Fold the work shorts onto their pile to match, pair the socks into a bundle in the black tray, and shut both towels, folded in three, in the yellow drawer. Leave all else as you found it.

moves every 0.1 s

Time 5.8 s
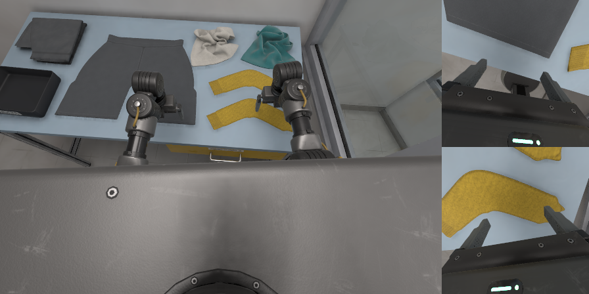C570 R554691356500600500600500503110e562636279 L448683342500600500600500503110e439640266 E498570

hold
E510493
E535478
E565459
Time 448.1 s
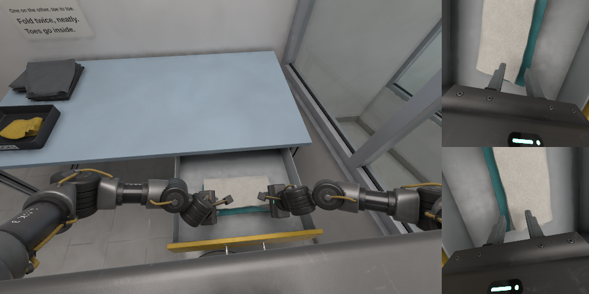C556 R543700316470591530492466594039e625616280 L497700312525591534508533406038e415620293 E494556

R499479496499499500500 L495476502499500500500
R498479494499499501500 L492475503499501500500
R498480491499499502500 L489475503499501499500
R498481488500499503497 L486475504
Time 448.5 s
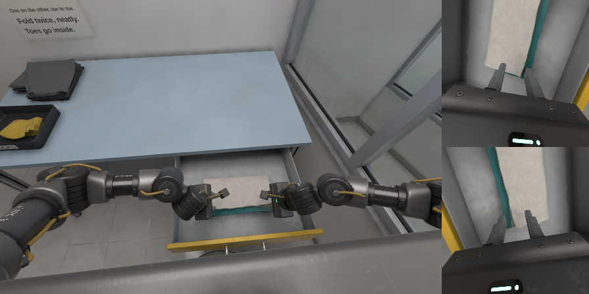C556 R543693313468590528492467594039e628613282 L494691313526591533508532406038e410617295 E494556

R497483486500499503500 L483476503499500499500
R498485484500499503500 L482476504499500499500e482484507
R497487484500499503500 L480477503499500499500e480482507
R497490483 L479478503500501499500
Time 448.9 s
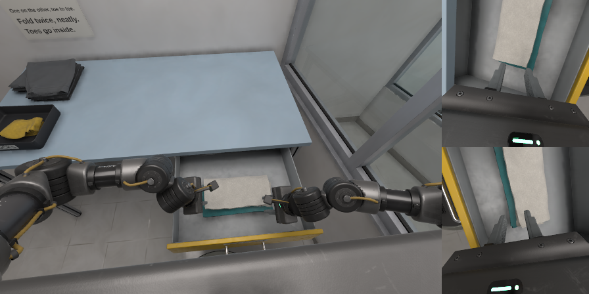C556 R542686307464589528492467594036e631610279 L485680314528591532508531405038e403611297 E494556

R497492482500500502500 L478479501500501499500
R497493482500499502500 L477481501500500499500
R497494482501499502500 L477483501500500499500
R497495484 L478485501
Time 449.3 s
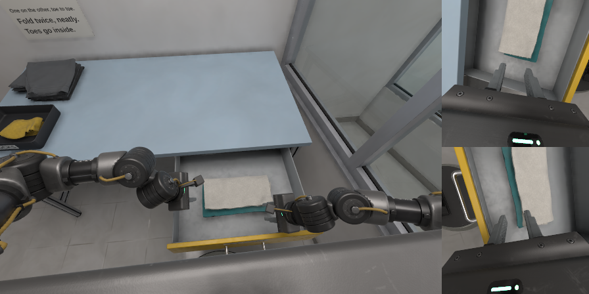C556 R540683299461588528492466594036e634611275 L476673315529590532508531405038e394605296 E494556

R497497483501500502500 L478486501500500499500
R497498485502500502500 L479488500
R497498485 L479490500
R497497486502499501500 L481491500500501499500
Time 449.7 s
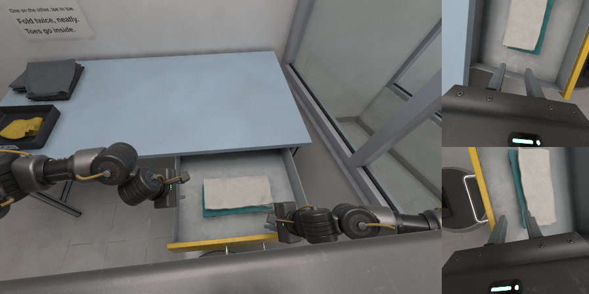C556 R539682293460587530492464593036e635612268 L468668315530590532508531405038e385601294 E494556

R498498487502499501500 L482492500
R498499488502500501500 L484494499
R498499489 L485495499
R498499490501500501500 L486495499
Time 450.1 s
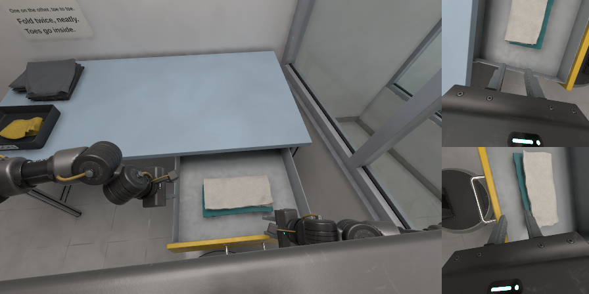C556 R539682288459586531492462592036e636614261 L461666315531590532508531405038e377598290 E494556

R498499490502500501500 L486495500
R498500491 L487496500
R499500494 L492498499
hold
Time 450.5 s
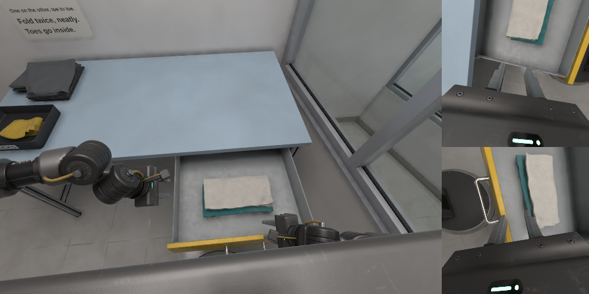C556 R538682286458585533492461592036e636616256 L457664315531590532508531405038e373595287 E494556

hold
hold
R499500496
R499500491501500500500
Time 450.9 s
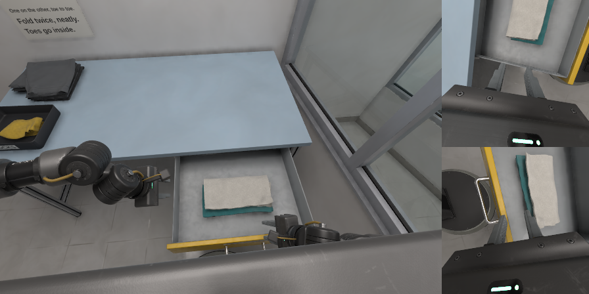C556 R538682284458585533492461592036e635616255 L457664315531590532508531405038e373595286 E494556

R499500488
R499501489502499500500
R498501489
R498502487502500500500
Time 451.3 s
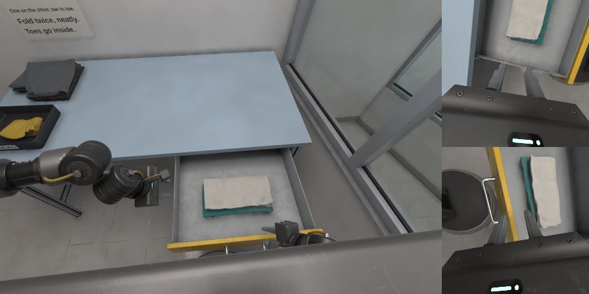C556 R537682280458584534492459591036e634618248 L457664315531590532508531405038e373595286 E494556

R498503485503500500500
R498504483504500500500e493508471
R497505483505500501500e492507470
R496506483505500501500e490507467
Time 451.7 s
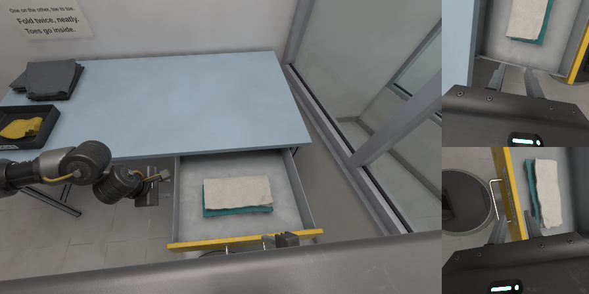C556 R536684273457582538492454588036e632621237 L457664315531590532508531405038e373595287 E494556

R495508482506501500500e487508464
R495510482508501500500
R494513482509501499500
R493516484510502498500
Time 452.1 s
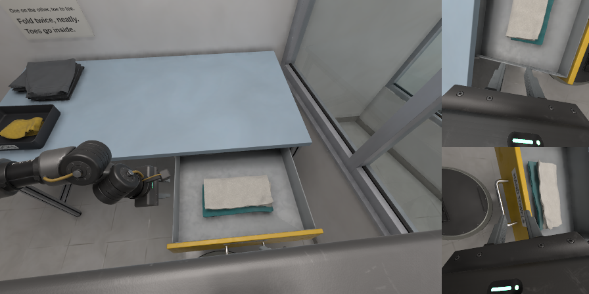C556 R534688266458577547492445583036e626624223 L457664315531590532508531405038e373595287 E494556

R493519487510502498500
R494521489510502498500
R494522493509503498500
R495522496508503497500
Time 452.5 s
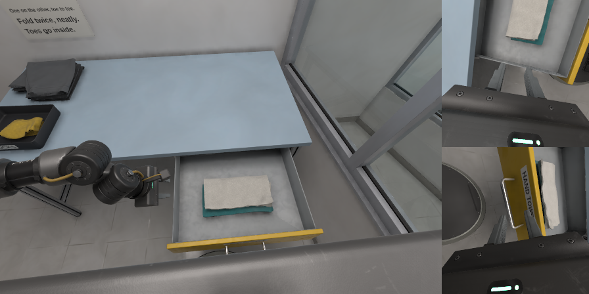C556 R531697262462571559494434575036e618628213 L457664315531590532508531405038e373595287 E494556

R496523501507503497500
R497523502506503497500
R497521504505503498500
R497520505503502498500
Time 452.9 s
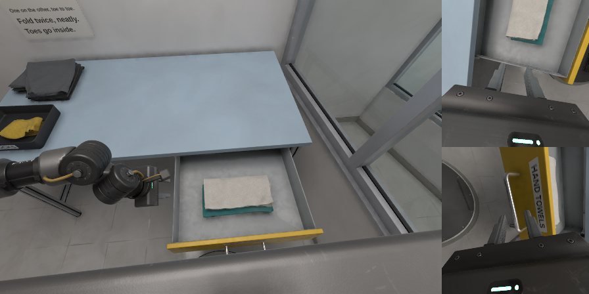C556 R530706263467567566494428570036e609632210 L457664315531590532508531405038e373595287 E494556

R496518507
R496516508500501499500
R496512508
R496510508500500500500
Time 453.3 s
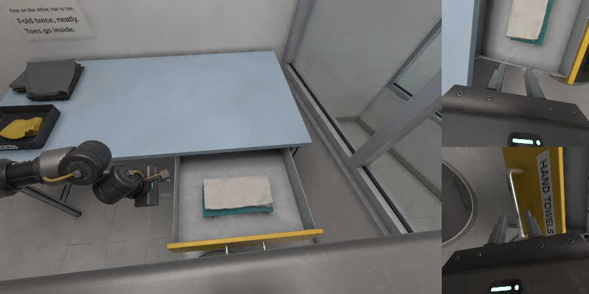C556 R528712266468567567494428569036e604635212 L457664315531590532508531405038e373595286 E494556

R496508509
R496508509
R496506508
R496505508
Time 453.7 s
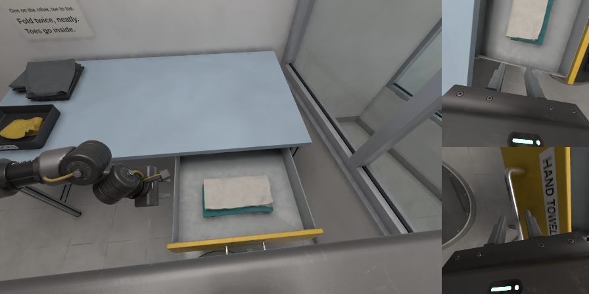C556 R527715270468567567494428569036e602637214 L457664315531590532508531405038e373595287 E494556

R498503505
R499501502
hold
hold
R501500500500500500464
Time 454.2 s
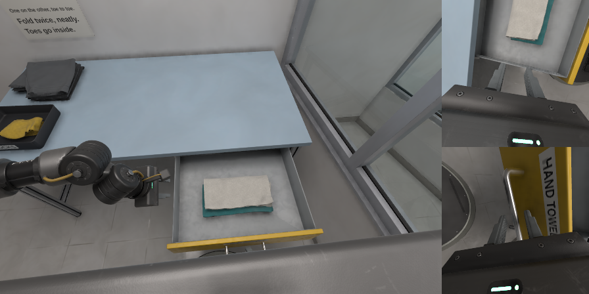C556 R526715271468567567494428569036e601637215 L457664315531590532508531405038e373595287 E494556

hold
R500500500
hold
hold
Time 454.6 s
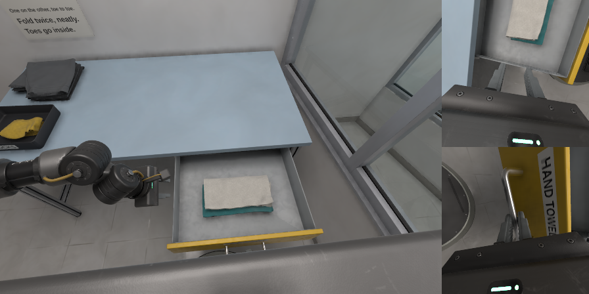C556 R526715271468567567494428569012e601637215 L457664315531590532508531405038e373595287 E494556

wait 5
R500501500
R499501502
R499501505
R499501508
R499501510
